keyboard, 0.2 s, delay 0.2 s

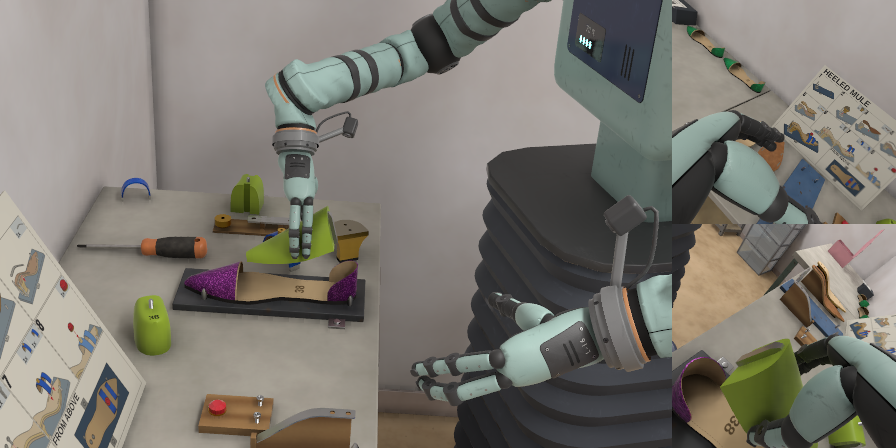R -15 658 1191, 5 100 0, -3 0 -100, 64, tips 13 7 105, 18 84 106, 3 84 105. L 126 456 661, -58 36 73, 67 -31 68, 81, tips 13 10 103, 18 -89 104, 3 -89 105. Base. Camera 769, 2 47 88, 100 -5 0

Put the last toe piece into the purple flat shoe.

R> a2 f17 w4 x15
